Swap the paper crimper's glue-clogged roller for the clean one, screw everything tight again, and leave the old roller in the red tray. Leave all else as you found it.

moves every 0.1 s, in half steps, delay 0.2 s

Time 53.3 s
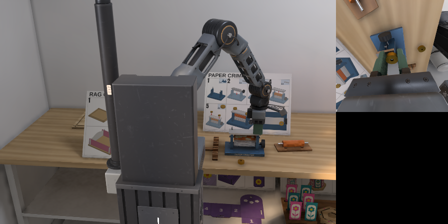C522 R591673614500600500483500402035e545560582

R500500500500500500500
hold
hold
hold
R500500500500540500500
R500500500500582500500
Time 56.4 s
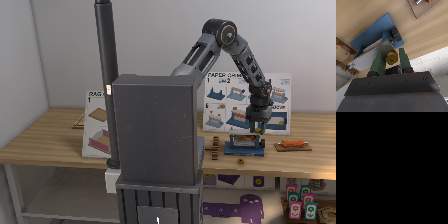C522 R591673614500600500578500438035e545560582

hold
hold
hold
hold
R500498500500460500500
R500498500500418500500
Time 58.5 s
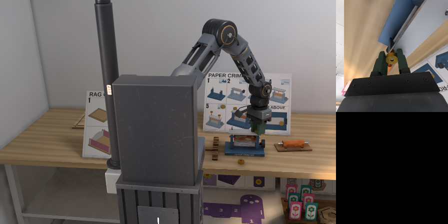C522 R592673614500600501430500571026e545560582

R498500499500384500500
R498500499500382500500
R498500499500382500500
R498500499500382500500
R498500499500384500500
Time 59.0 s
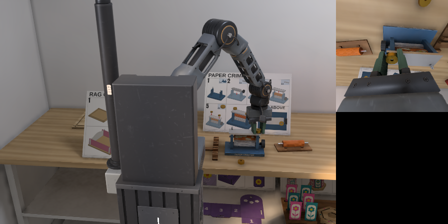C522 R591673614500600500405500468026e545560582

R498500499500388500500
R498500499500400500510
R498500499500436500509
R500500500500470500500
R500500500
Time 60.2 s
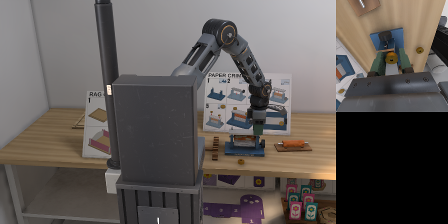C522 R591673614500600500484500401035e545560582

R500500500500604500500
R500500500500612500500
R500500500500616500500
R500500500500618500500
R500498500500616500500
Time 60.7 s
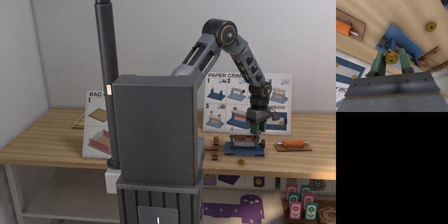C522 R591673614500600500410500456035e545559581

R500498500500618500500
R500500500499616502500
R500500500499616502500
R500500500500616500500
R500500500498616499500
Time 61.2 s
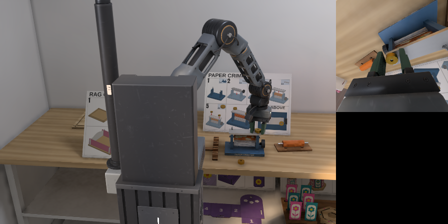C522 R591673614500600500422500562035e545559581

R500500500500618500500
R500500500500618500500
R500500500500618500500
R500500500500618500500
R500500500500618500500
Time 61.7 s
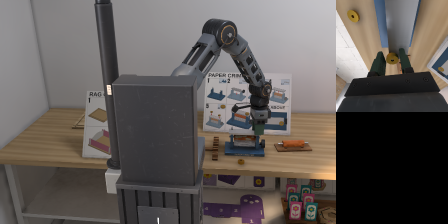C522 R591673614500600500522500598035e545559581

R500498500500616500500
R500498500498616499500
R500500500498616499500
R500500500500616500500
R500500500500616500500
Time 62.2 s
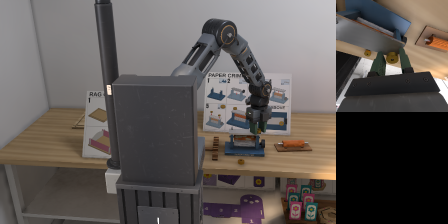C522 R591673614500600500597500522035e545559582

R500500500500612500500
R499500502500600500465
R500500500500564500500
R500500500500530500500
R500500500500510500500
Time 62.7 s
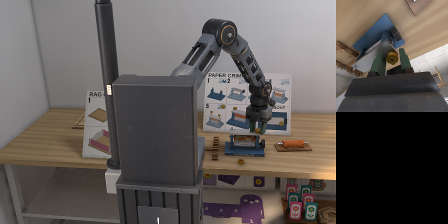C522 R591673614500600500576500435035e545559581

hold
hold
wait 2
R500500500500460500500
R500500500500418500500
R500500500500396500500
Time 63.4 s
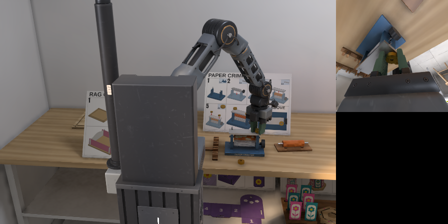C522 R591673614500600500576500435026e545559581

R499500502500388500500
R499500502500384500500
R499500502500382500500
R499500502500384500500
R499500502502382501500
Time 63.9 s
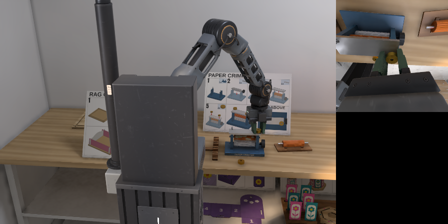C522 R592673614500600500595500532026e545559581

R497500500502384501500
R497500500500382500500
R497500500500384500500
R497500500500382500500
R497500500500382500500
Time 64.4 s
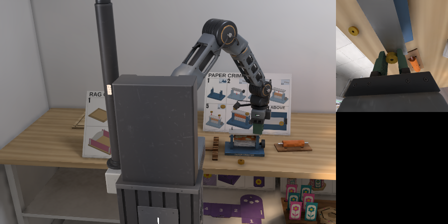C522 R592673614501600500512500599026e545559581

R497500500500384500500
R496500499499384502500
R497500497499382502500
R497500497499384502500
R498500499499384502500
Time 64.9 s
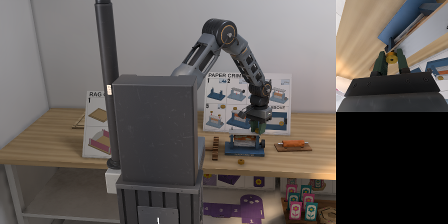C522 R592672614501600500416500554026e545559581

R498500499499384502500
R498500499500384500500
R498502499499382502500
R498502499499386502500
R498502499500390500500
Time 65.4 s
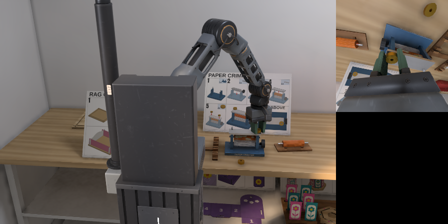C522 R591672614501600500415501447026e545559582

R498502499500398500510
R500502500499434502509
R500502500499470502500
R500502500500490500500
hold
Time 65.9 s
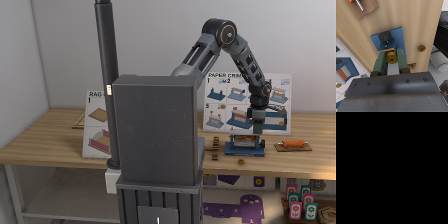C522 R591672614500600500482500402026e545559581

hold
hold
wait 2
R500498500500538500500
R500498500500576500500
R500500500500598500500
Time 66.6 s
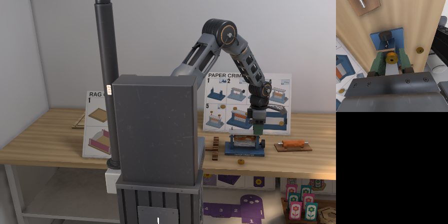C522 R591673614500600500480500402035e545559582

R500500500500610500500
R500500500500616500500
R500500500500616500500
R500500500500616500500
R500500500500618500500
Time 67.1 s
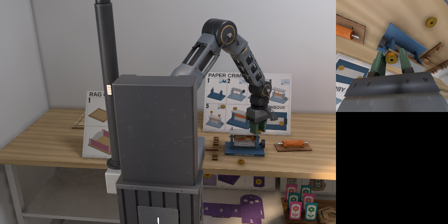C522 R591672614500600500407500463035e545559581

R500500500500618500500
R500500500500616500500
R500500500500616500500
R500500500500618500500
R500500500500616500500
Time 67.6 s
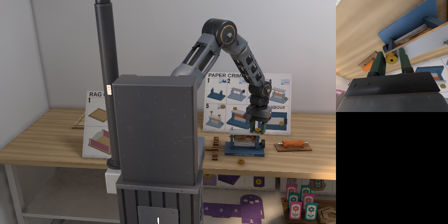C522 R591673614500600500427500569035e545559581

R500498500500618500500
R500498500500616500500
R500500500500616500500
R500500500500616500500
R500500500500618500500
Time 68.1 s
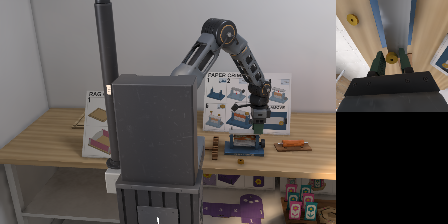C522 R591672614501600500530500595035e545559581

R500500500500616500500
R500500500500618500500
R500500500500618500500
R500500500500616500500
R500500500500606500500
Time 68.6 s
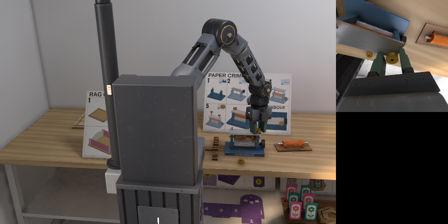C522 R591672614500600500599500513035e545559581

R500500500500596500465
R500498500500562500500
R500498500500528500500
R500500500498510499500
hold
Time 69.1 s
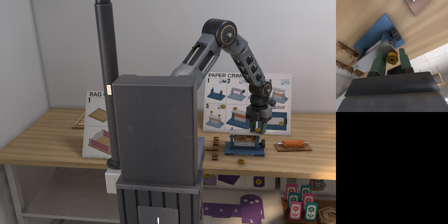C522 R591672614500600500578500438035e545559581

hold
hold
hold
R500500500500462500500
R500500500500422500500
R500500500500400500500
